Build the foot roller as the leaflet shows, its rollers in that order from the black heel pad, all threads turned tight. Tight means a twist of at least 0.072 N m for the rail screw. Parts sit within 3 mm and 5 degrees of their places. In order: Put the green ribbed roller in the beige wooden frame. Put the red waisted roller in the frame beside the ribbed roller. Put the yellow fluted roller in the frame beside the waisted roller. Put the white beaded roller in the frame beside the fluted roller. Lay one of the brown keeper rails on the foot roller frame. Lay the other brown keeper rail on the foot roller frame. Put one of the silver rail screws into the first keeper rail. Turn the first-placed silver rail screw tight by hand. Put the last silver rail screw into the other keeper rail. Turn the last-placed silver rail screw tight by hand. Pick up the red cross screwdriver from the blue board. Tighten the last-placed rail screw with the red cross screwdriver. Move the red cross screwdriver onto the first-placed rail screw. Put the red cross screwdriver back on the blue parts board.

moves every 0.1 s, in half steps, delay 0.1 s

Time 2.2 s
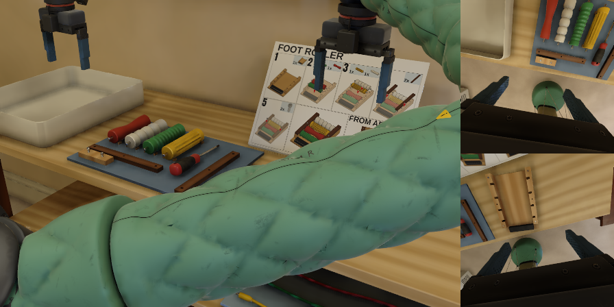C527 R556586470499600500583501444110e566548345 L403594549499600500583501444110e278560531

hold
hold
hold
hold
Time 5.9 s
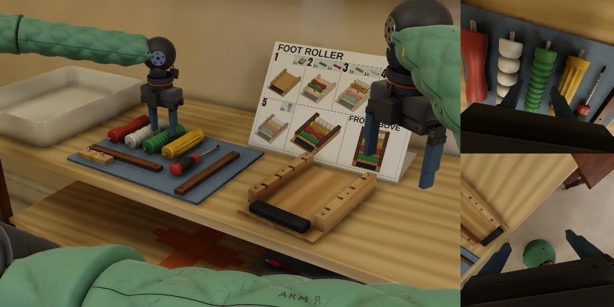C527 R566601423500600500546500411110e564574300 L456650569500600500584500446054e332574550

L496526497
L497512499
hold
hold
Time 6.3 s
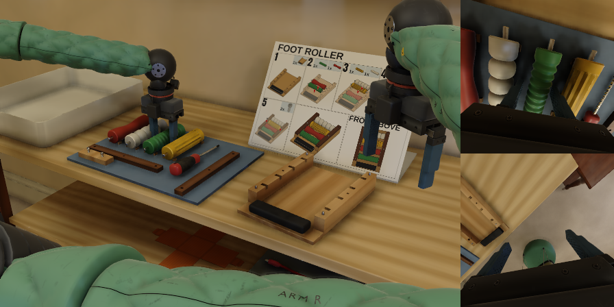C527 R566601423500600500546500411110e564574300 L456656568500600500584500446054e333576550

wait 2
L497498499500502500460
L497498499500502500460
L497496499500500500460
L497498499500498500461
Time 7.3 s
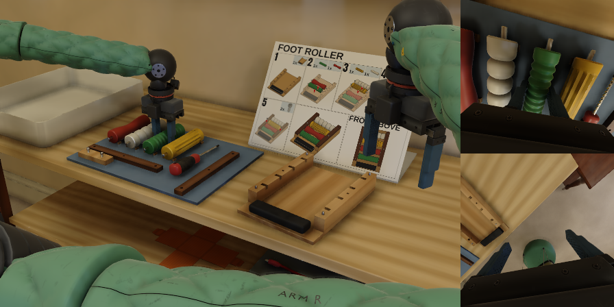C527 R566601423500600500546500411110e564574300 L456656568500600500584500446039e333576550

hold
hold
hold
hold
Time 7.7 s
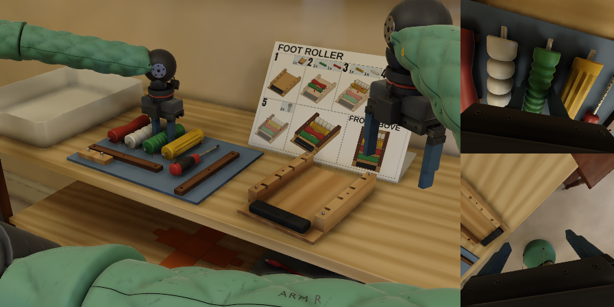C527 R566601423500600500546500411110e564574300 L456656568500600500584500446039e333576550

hold
hold
L498464501
L499430498500502500500
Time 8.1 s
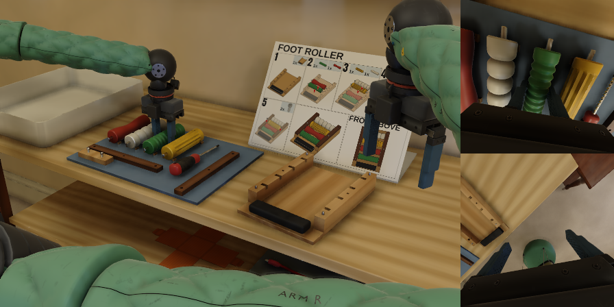C527 R566601423500600500546500411110e564574300 L456656568500600500584500446039e333576550

L510414485500510500500e518468495
L526420468500518500500e534468495
L542446452500526500500e546484498
L553476442500532500500e561496499
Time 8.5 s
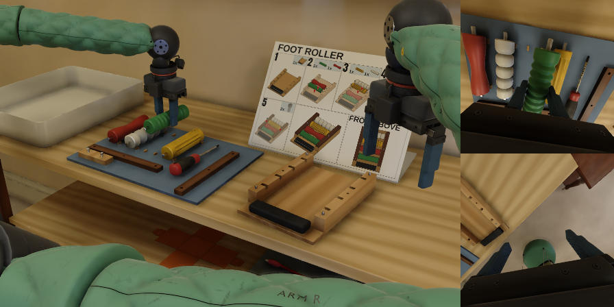C527 R566601423500600500546500411110e564574300 L461638564500600500578500438039e334569549

L557498438500536500500e568504500
L557500438499536498500e565506499
L556502436499536498500e569508497
L556502436500536500500e572508495
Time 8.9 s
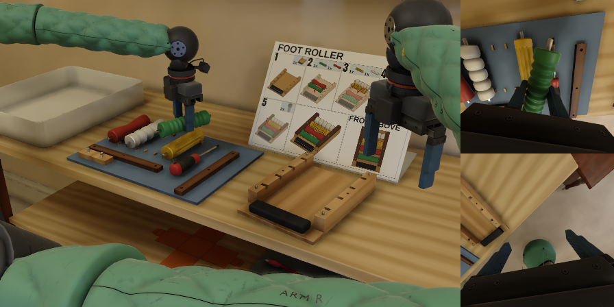C527 R566601423500600500546500411110e564574300 L474638550500600500559500419039e346567548

L556502436500536500500e574512494
L558502435500538500500e575512492
L557502438500536500500e574512490
L556500438499536498500e573512488
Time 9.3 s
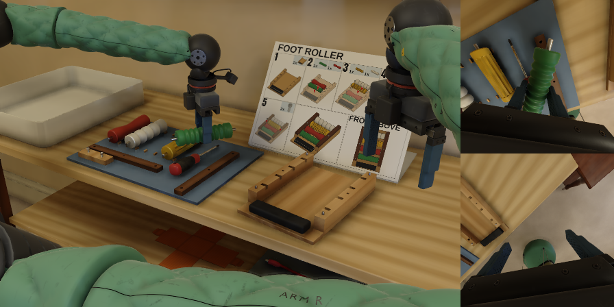C527 R566601423500600500546500411110e564574300 L487640536500600500534500406039e360568547

L556500436499536498500e578512485
L556502436500536500500e577514483
L558500435502536499500e578514481
L558502435501536497500e579516478
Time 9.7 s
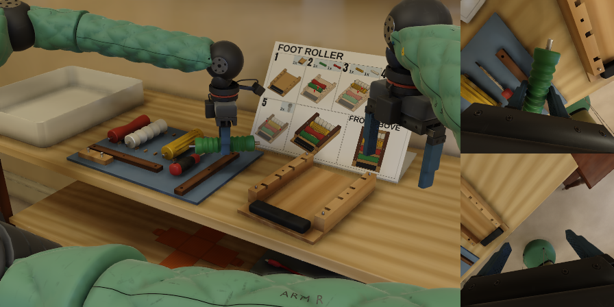C527 R566601423500600500546500411110e564574300 L500640522500600500507500400039e374569544

R497496499 L557502438499536498500e578516476
L557502438500538500500e579518474
L556500436500536500500e581520470
L558502435500536500500e580518466
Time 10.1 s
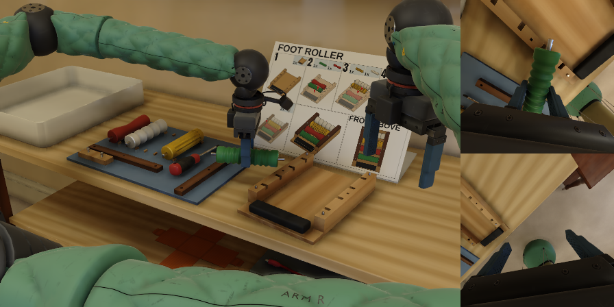C527 R566601423500600500546500411110e564574300 L513642508500600500478500402039e389570539

L557500438499536498500e577518466
L556502436499536498500e578518463
L554502439501536497500
L554500439502534499500
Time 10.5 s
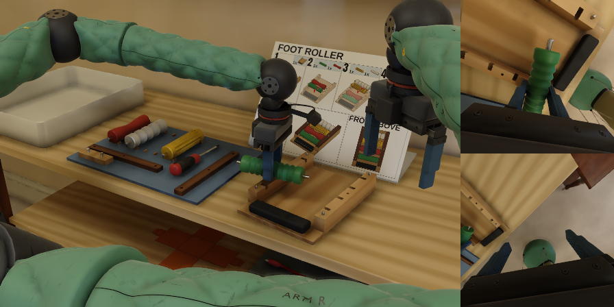C527 R566601423500600500546500411110e564574300 L527643494500600500453500412039e404572533

L543498450500528500500
L532498462499522498500
L515498481e531510481
hold
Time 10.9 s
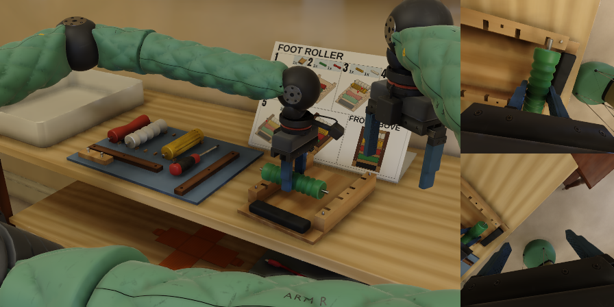C527 R566601423500600500546500411110e564574300 L536644485500600500437500423039e415575526

L497496499500500500500
L497496499
L498500501
L498516501
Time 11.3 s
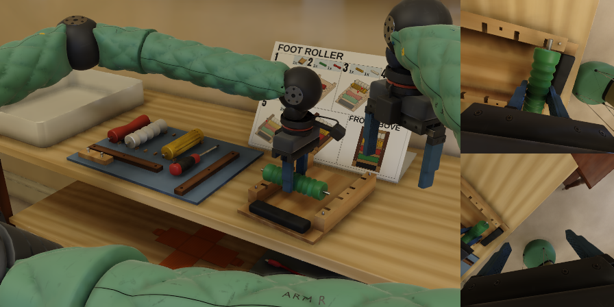C527 R566601423500600500546500411110e564573300 L536644484500600500436500423039e416575525

L500534500
L499538498
L497530499
L497522499
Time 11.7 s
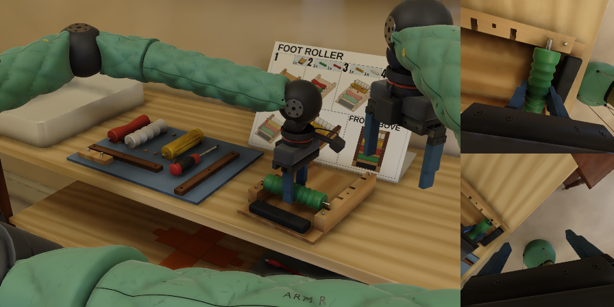C527 R566601423500600500546500411110e564573300 L536651485500600500436500423039e417579526

L497514499e514516492
L497506499e510506493
L497500499e508504494
Le511514494
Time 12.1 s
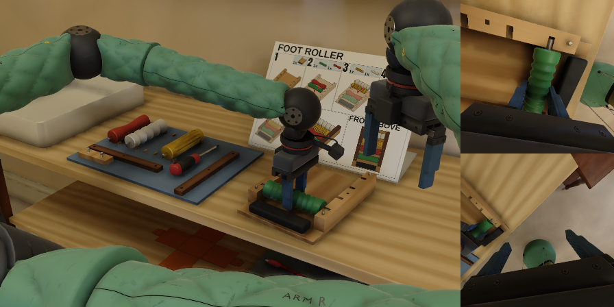C527 R566601423500600500546500411110e564574300 L536654485500600500436500423039e417580525

hold
hold
L497500499500500500510
hold
hold
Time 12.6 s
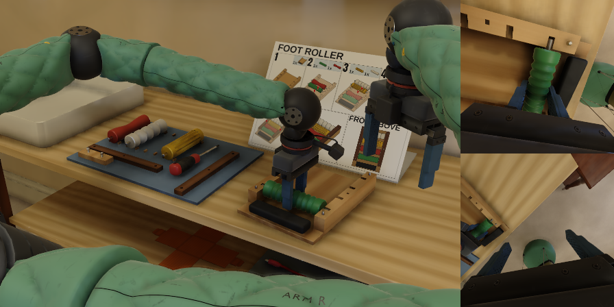C527 R566601423500600500546500411110e564574300 L536654485500600500436500423039e417580526

hold
hold
hold
hold
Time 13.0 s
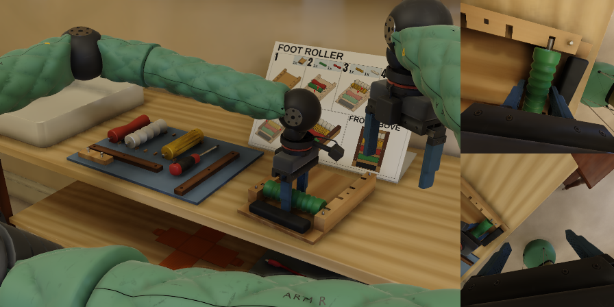C527 R566601423500600500546500411110e564574300 L536655485500600500436500423049e417580526

hold
L497494499
hold
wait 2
L497462499
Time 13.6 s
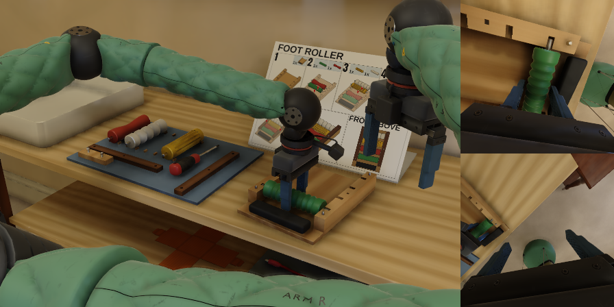C527 R566601423500600500546500411110e564574300 L536654485500600500436500423049e417580526

L494428501502498499500
L475416518502490499500e482460505
L456426537500482500500e464464517
L436454559500472500500e445482532
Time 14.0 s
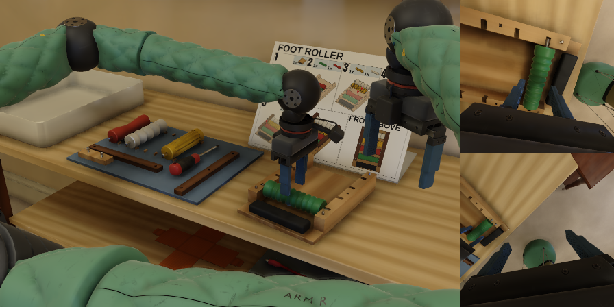C527 R566601423500600500546500411110e564574300 L534643486500600501439501421049e414574526

L424486570498468501500e435500539
L418500576498464501500e424500541
L418502576500464500500e427504537
L418500576500464500500e421504535
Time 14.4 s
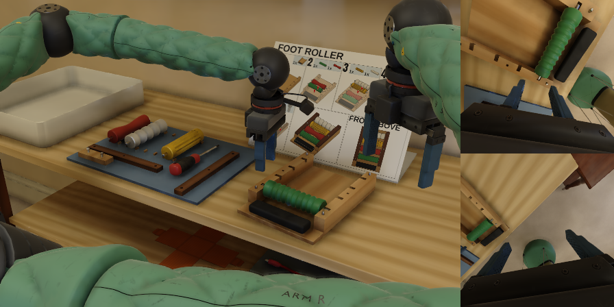C527 R566601424500600500546500411110e564574300 L519638500500600500459500409049e397569535

L418500576500462500500e424506532
L415500575500462500500e420506529
L419502573500466500500e426506524
L418502576500464500500e427506521
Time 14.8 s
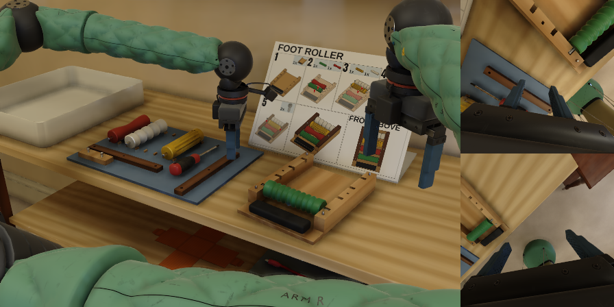C527 R566601423500600500546500411110e564574300 L501638517501600500486500401049e377569543

L418502576498464501500e426510519
L418500576498464501500e429508515
L416500577501464502500e427506512
L419500573501464502500e432508509
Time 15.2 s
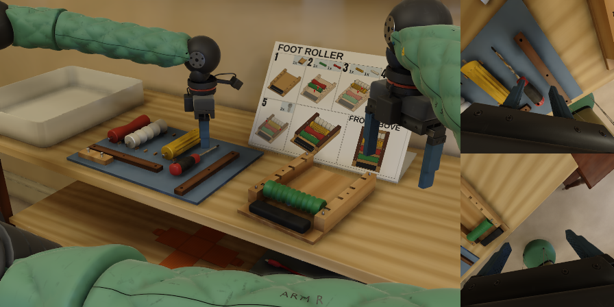C527 R566601423500600500546500411110e564574300 L484639534501600500514500401049e358569548

L418502576500464500500e430514508
L419502573500466500500e432510505
L419502573500464500500e436510503
L419500573500464500500e439510501
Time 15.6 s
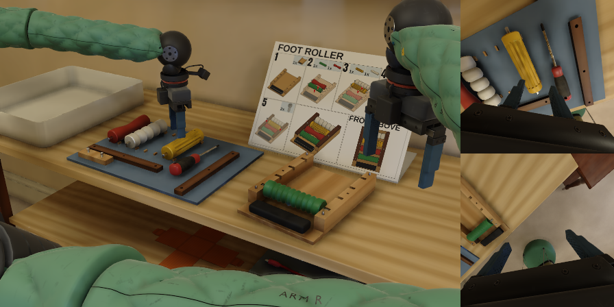C527 R566601423500600500546500411110e564574300 L466640551500600500540500409049e339570549

L420502575500464500500e443512499
L420502575500464500500e446510497
L419500573501466502500
L419500573501464502500
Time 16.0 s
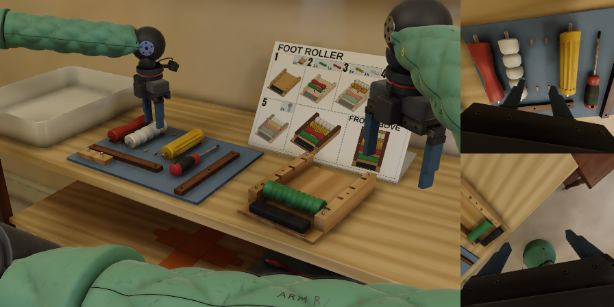C527 R566601423500600500546500411110e564574300 L448641567501600500564499423049e323571548

L424502570500466500500
L436500559500472500500e466510496
L450500543500480500500e480504497
L474498523502490499500
